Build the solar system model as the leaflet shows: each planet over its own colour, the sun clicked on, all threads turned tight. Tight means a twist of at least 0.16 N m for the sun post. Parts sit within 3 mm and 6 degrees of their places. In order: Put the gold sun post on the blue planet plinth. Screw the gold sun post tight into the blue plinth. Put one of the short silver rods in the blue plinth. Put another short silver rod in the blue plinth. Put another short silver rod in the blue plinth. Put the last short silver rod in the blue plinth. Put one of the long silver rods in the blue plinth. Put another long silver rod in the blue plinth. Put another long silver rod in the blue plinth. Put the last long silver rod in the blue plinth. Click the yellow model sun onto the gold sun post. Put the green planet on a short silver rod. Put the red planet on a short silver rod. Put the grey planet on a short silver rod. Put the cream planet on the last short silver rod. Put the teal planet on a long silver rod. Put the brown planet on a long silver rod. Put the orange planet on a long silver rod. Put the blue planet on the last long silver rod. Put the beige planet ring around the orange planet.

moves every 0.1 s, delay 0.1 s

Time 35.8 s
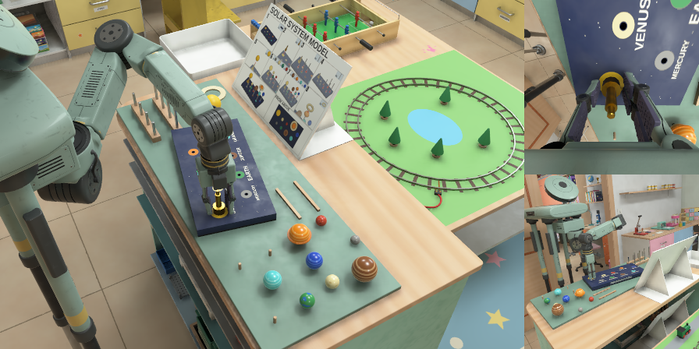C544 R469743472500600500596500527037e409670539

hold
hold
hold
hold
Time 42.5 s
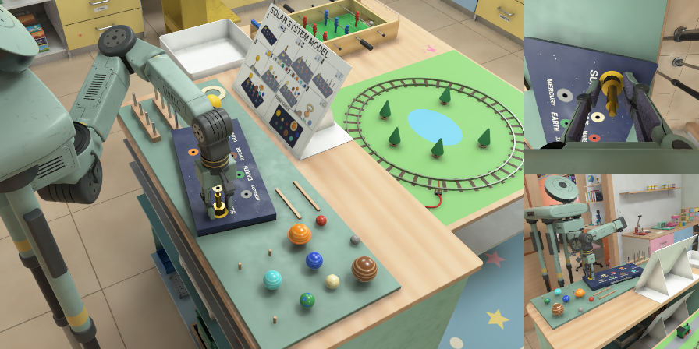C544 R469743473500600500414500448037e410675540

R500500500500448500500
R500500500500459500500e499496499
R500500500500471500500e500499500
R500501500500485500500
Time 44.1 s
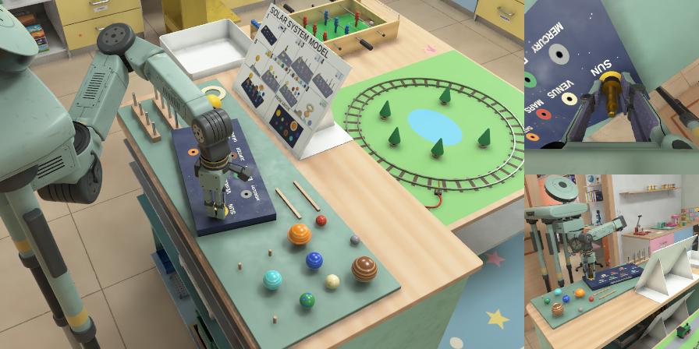C544 R469743472500600500472500404028e410673540

R500500501500522500500
R500500501500543500500e504521506
R500500501500553500500
R500500501500554500500
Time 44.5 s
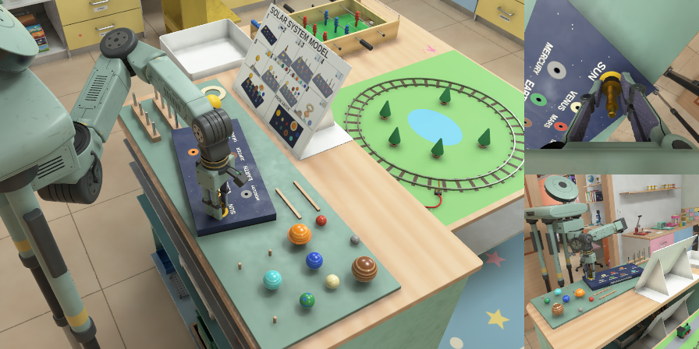C544 R469743472500600500438500422028e410677541

R500500501500554500500
R500500501500554500500
R500500501500554500500
R500500501500555500500
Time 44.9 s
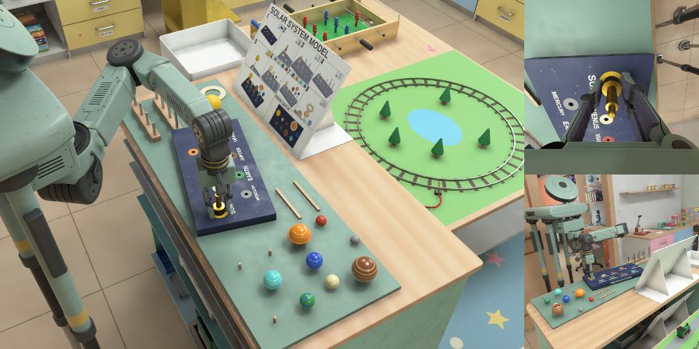C544 R469743472500600500400500497028e413687543

R500500501500554500500
R500499501500552500500
R500499501500541500500
R500499501500528500500
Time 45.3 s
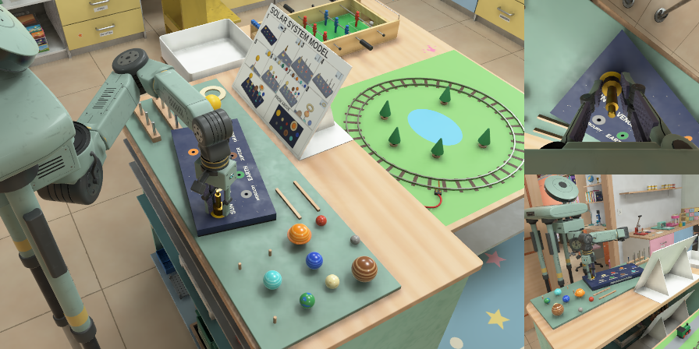C544 R469743472500600500418500558028e415692543

R500499501500520500500
R500499501500519500500
R500499501500519500500
R500499501500518500500e499498500
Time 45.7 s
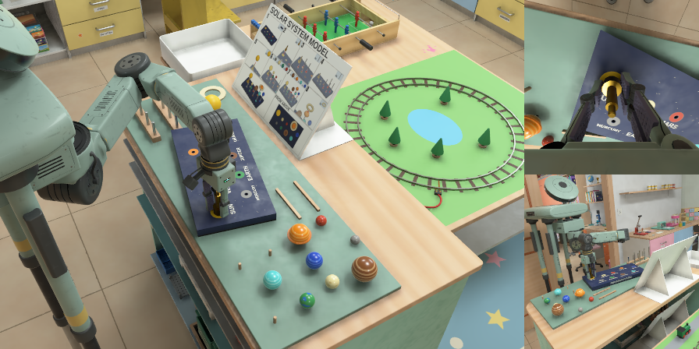C544 R469743472500600500441500581028e416696544

R500499501500518500500e496488500
R500499501500518500500
R500499501500519500500
R500499501500519500500
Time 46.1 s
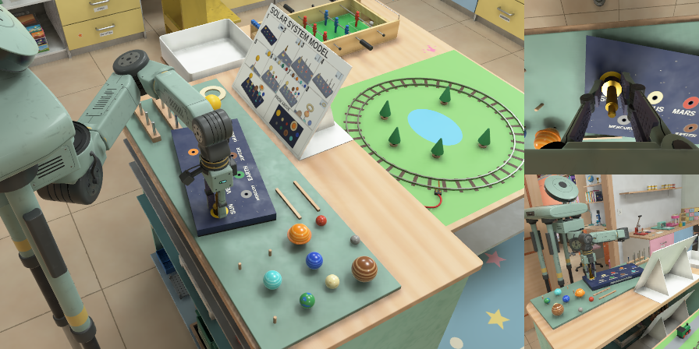C544 R469743472500600500461500592028e415693543

R500499501500519500500
R500499501500519500500
R500499501500518500500
R500499501500518500500
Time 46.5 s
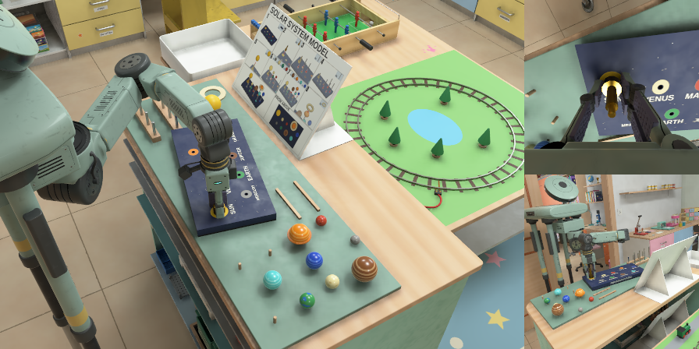C544 R469743472500600500489500599028e415696544

R500499501500514500500e499498500
R500500500500494500500e500499500
hold
hold
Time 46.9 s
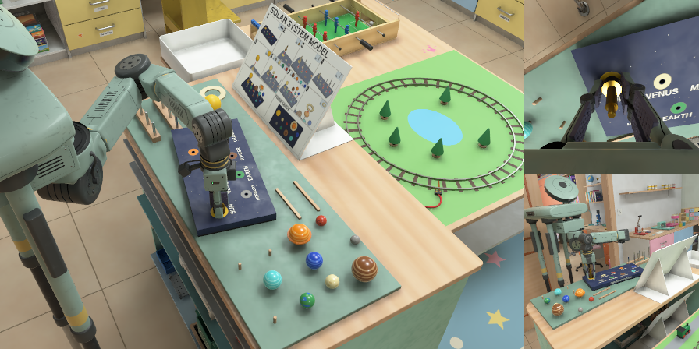C544 R469743472500600500492500600028e415696544

hold
hold
R500500500500499500512
hold
hold
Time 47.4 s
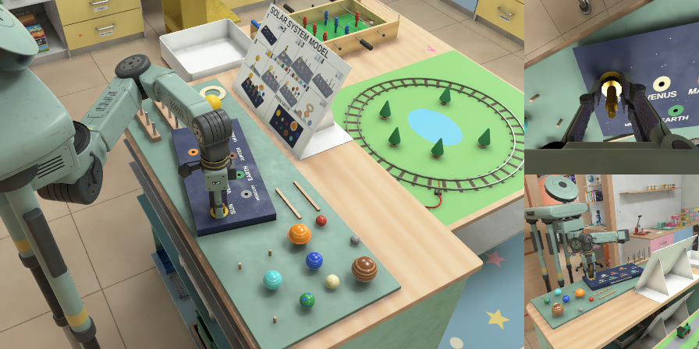C544 R469743472500600500491500600032e415697544

hold
hold
hold
R500488500e498485499
R500473500e495467497
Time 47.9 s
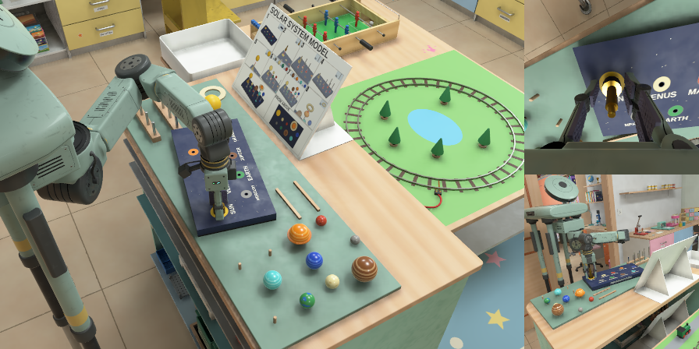C544 R469743472500600499490501600040e415696544

R500459500e495462495
R500452501500500500480
R498457503e493473495
R495466508500498500500e481469496
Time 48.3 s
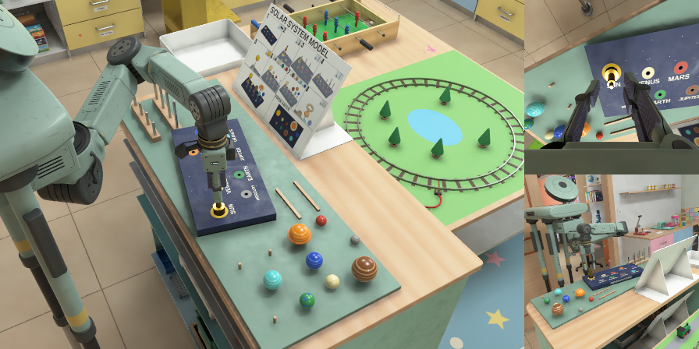C544 R469725472501600500490500600036e414683542

R487479520500492501500e467478500
R480489532500485501500
R474499541500482500500
R472504545500482500500e440511505
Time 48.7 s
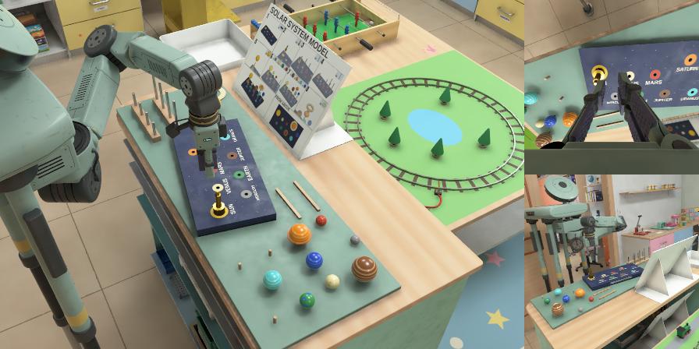C544 R463718482500600500476500597020e401675542

R471506546500482500500e433500496
R471507545500482501500e436497491
R471507545501482501500e443504490
R472507545501482501500e446502486
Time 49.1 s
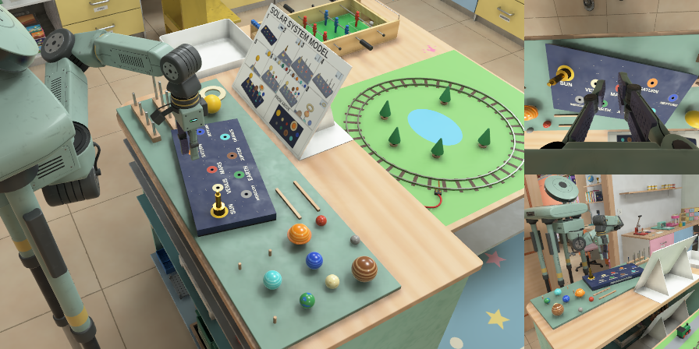C544 R451720501500600499452501588020e375677542

R471507546501481500500e446495479
R471505546501481500500e452498479
R471506545500481500500e460506482
R471507546500481500500
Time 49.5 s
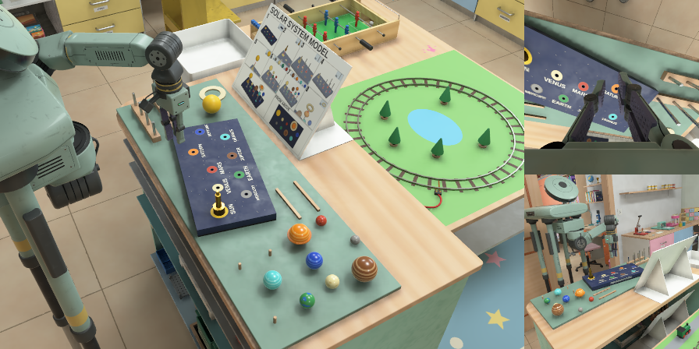C544 R439723520501600500430500572020e353678535

R471507545501482501500
R472506545501482501500
R472507545501483501500e478497483
R473510543501484500500e481488481
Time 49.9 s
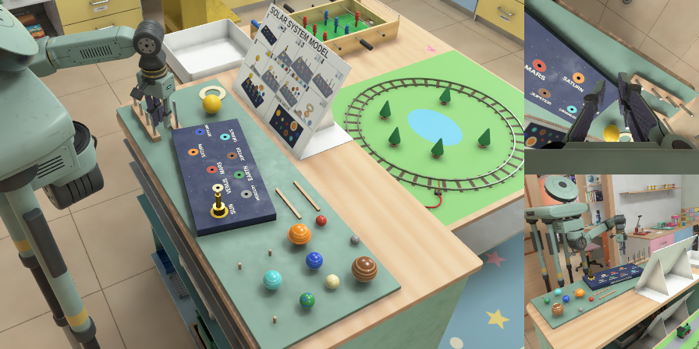C544 R427726538500600499414501551020e340682528

R478513535501486500500e486492486
R485515524501489500500
R493511513501493500500
R498504504
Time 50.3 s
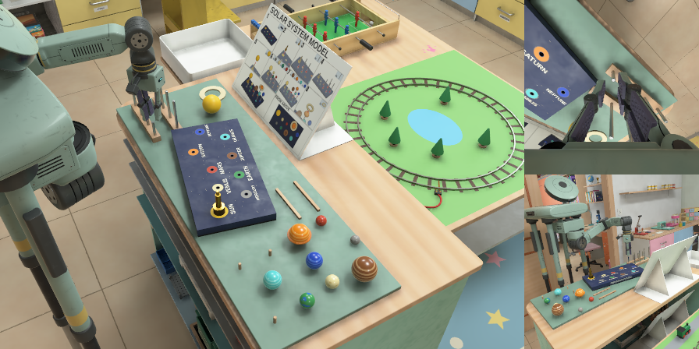C544 R418732552500600500406500534020e333681522

hold
hold
hold
R501508500
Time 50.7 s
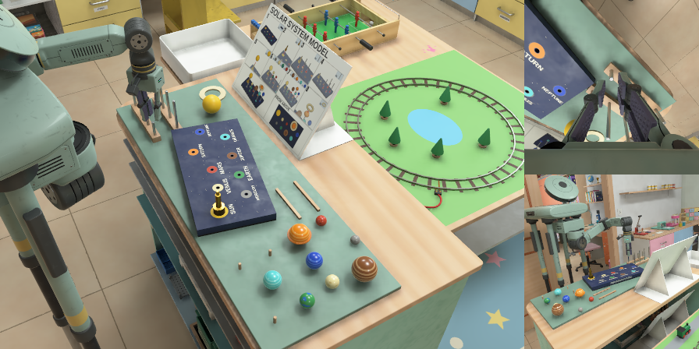C544 R419732552500600500406500533020e333681522

R501516500
R500520500
R500518500
R500512500
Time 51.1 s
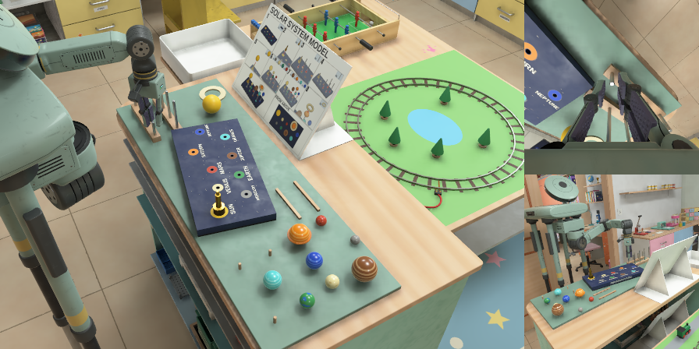C544 R419738552500600500406500534020e333683523

hold
hold
R500500500500500500480
hold
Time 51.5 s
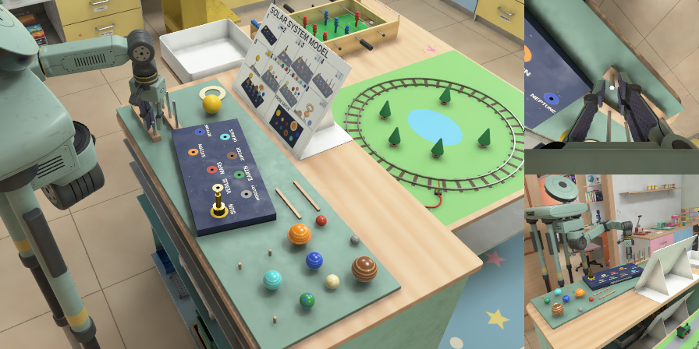C544 R419740552500600501406500534019e333685523

hold
hold
hold
hold
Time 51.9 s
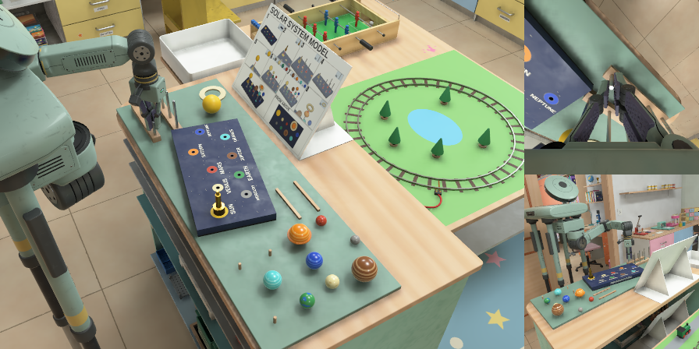C544 R419740552500600500406500533007e333685523

hold
hold
hold
hold
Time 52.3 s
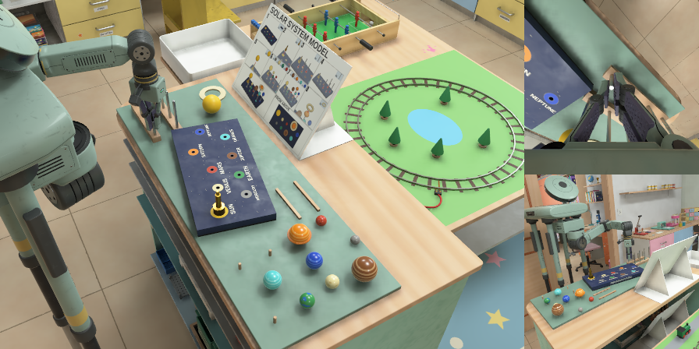C544 R419740552500600500406500533006e333685523

R500487500
R500474500
R502466498
R506468493
